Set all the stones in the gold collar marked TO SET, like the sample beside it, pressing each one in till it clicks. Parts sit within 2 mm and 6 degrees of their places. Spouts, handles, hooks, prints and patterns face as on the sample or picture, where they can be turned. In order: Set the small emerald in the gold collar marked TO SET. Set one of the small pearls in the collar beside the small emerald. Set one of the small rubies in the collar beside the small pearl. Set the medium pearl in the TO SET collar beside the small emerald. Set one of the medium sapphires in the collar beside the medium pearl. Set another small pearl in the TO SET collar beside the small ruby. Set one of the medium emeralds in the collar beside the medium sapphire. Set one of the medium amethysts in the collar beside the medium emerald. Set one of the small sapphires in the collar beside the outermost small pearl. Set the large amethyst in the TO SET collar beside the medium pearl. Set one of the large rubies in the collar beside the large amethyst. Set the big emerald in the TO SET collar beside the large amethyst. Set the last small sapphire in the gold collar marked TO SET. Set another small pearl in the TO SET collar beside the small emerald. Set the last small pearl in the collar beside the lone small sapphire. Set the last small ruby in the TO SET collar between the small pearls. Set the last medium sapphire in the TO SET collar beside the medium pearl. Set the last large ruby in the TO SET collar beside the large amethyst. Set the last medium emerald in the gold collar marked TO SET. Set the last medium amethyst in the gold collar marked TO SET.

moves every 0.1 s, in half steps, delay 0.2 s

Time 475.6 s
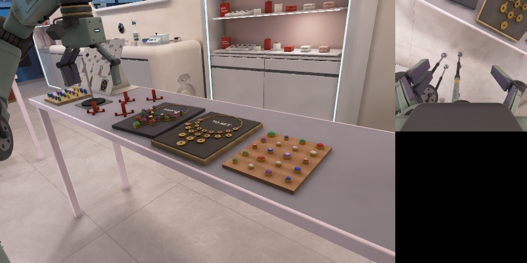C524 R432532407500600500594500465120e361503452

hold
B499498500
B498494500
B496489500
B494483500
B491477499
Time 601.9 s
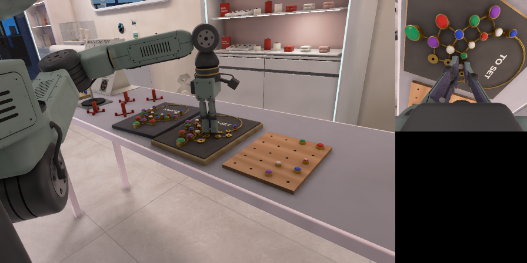C524 R501574427500600500532500595010e412525416

hold
R501496498
R501484498
R511474488500498500500
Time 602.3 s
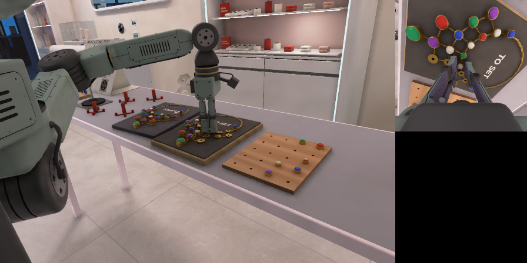C524 R501573428500600500532500595017e412525416

R524472470500496500500
R541478447500492500505
R557486428500488500500
R566494414500486500500
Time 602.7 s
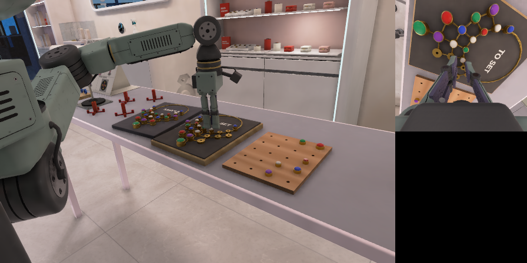C524 R503569425500600500531500595017e415522415

R566498414500486500500
R568500411500484500500
R567500413498484499500
R566502414498486499500
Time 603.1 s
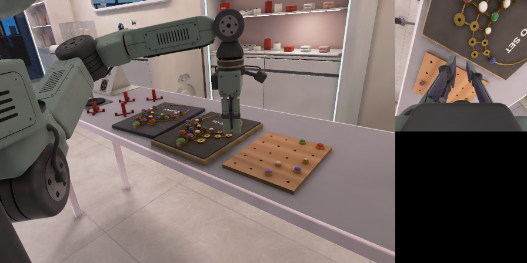C524 R516567407500600500521500598022e427518415

R563502420498486499500
R557510428500488500500
R543522446500490500500e555526497
R526528466499492497500e538546508
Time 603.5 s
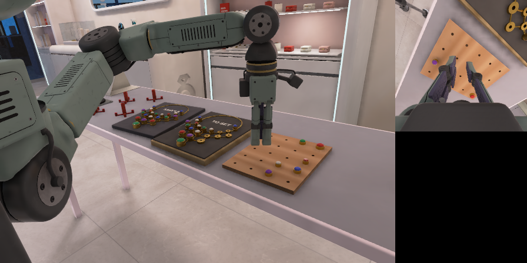C524 R532567387499600500509500600022e447514410

R512528486
R503518495
hold
R500502500
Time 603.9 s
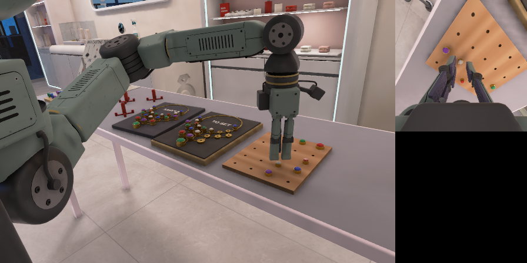C524 R537572381500600500504500600022e452520412

hold
hold
R499512502
R501524503
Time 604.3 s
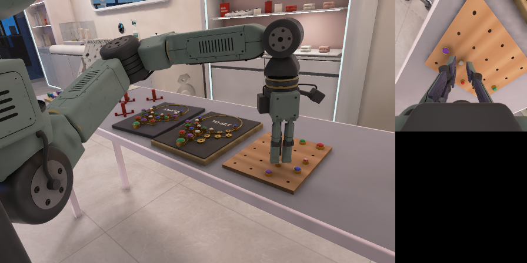C524 R537573380500600500505500600022e452520412

R502524501
R501516498
R500508500
hold
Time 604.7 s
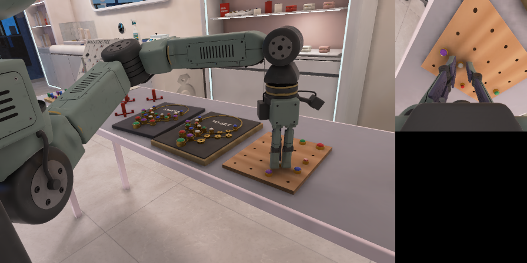C524 R537577381500600500505500600022e452522412

hold
R500500500500500500478
hold
hold
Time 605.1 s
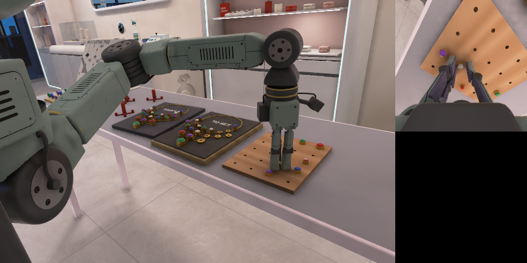C524 R537578381500600500505500600022e452522412

hold
hold
hold
hold
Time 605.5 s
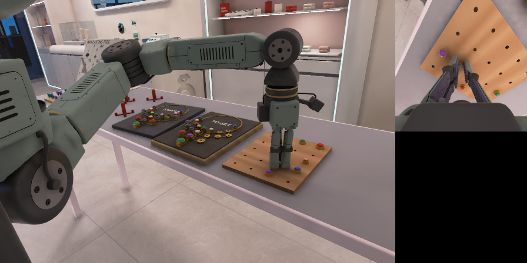C524 R537578381500600500505500600011e452522412

hold
R500498500
R500492500
R499480502
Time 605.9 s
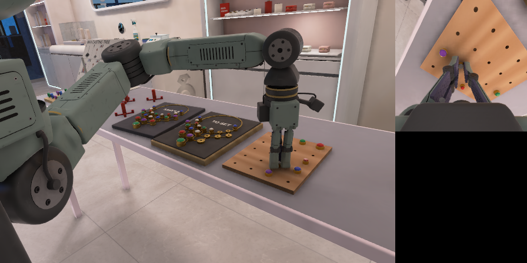C524 R537578381500600500505500600010e452522412

R496464507
R491454518
R477454542
R464462567
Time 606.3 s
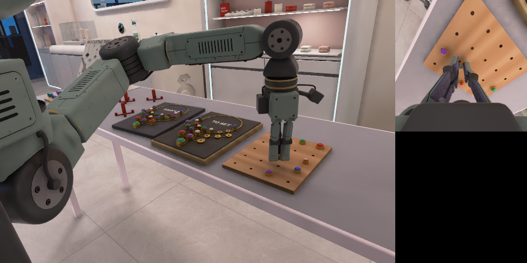C524 R537572382500600500505500600010e452520412

R456478583
R453492588
R454498591
R452500595
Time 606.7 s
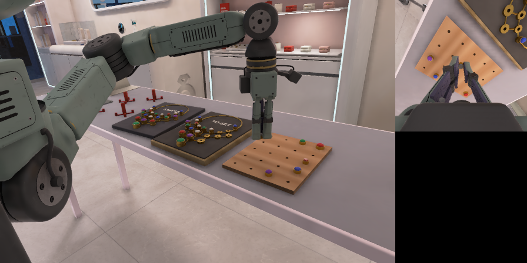C524 R529566397501600499505501600010e442518414

R453500588502500501500
R456502583
R461504572
R471510557
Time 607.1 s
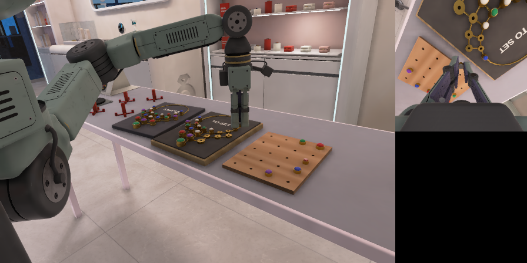C524 R519565416500600500505500600010e431521416

R483514534
R493514514
R498510504
hold
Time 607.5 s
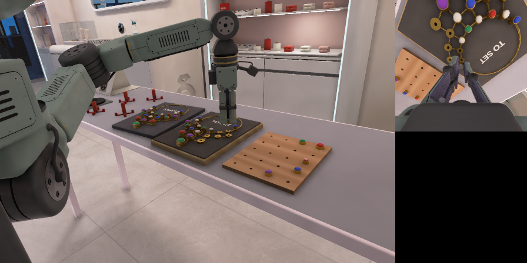C524 R513568427500600500505500600010e425523416

hold
hold
R500512500
R500524500
R500524500
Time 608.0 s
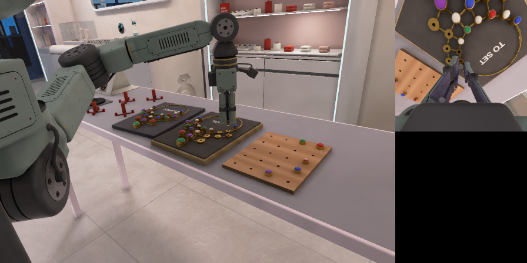C524 R513569427500600500505500600010e425523416

R503516499
R501516498
R500518500
R500520500
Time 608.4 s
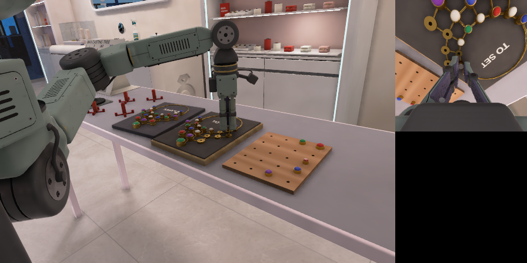C524 R513573427500600500505500600010e425525417

R500524500
R500526500
R500524500
R500512500
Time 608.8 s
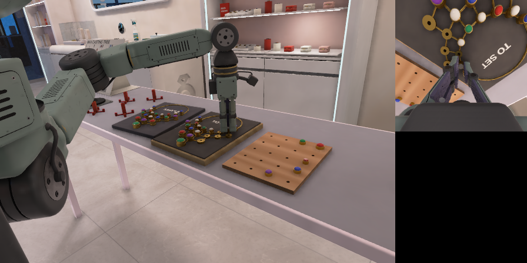C524 R513574427501600501505499600010e424526417

R500502500
R500498500
R500496500
hold
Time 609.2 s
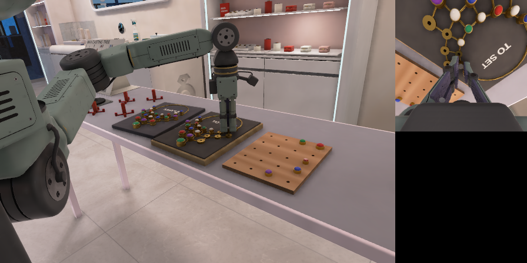C524 R513574427500600500505500600010e424526417

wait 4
R500496500500500500510
R500496500500500500507
hold
hold
R500494500
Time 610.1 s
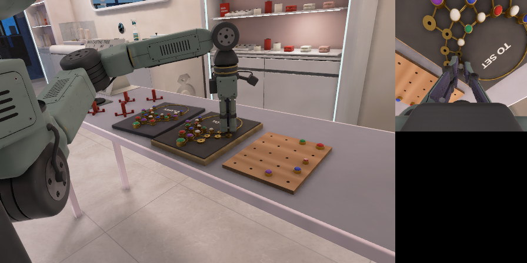C524 R513573427500600500505500600015e425525417

R501482498
R511474488
R527474469
R546478449500500500505
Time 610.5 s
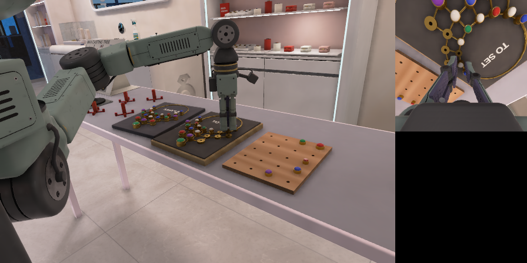C524 R513572427500600500505500600017e425524417

R562486431
R570494419
R574498416
R575500415e579500486
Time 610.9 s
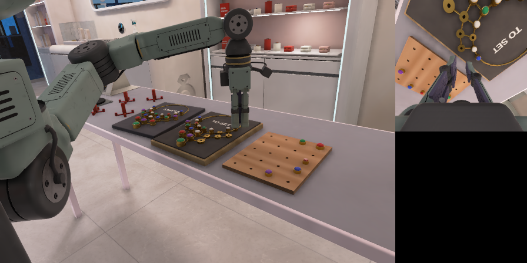C524 R523567416500600500505500600023e434521416

R575502415
R574502416
R569502421
R560510430
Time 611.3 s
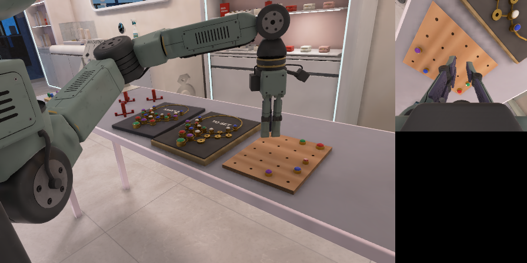C524 R538567398500600500505500600022e451520412

R546522449
R529528470
R512526486
R503518495
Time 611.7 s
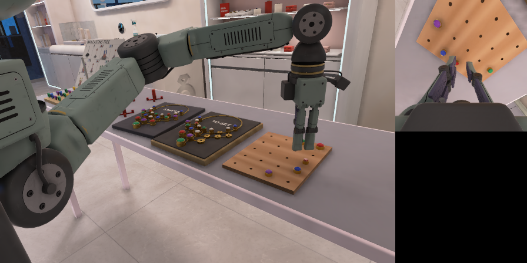C524 R552570382499600500504500600022e467521406

R500510500
hold
hold
hold
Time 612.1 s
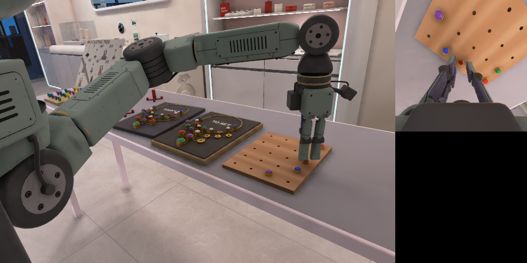C524 R553573381500600500505500600022e467522406

R500512500
R500524500
R500524500
R500516500
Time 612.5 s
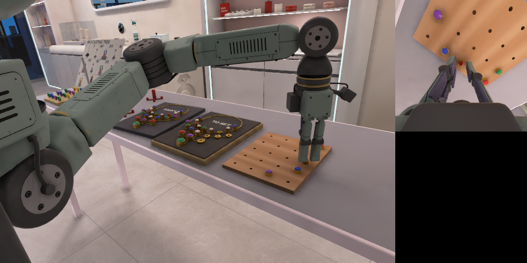C524 R553575381500600500505500600023e467522407

R500508500
hold
hold
R500500500500500500478
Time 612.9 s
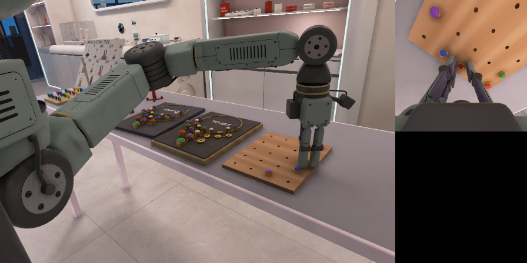C524 R553578381500600500505500600022e467524407

hold
hold
hold
hold
hold
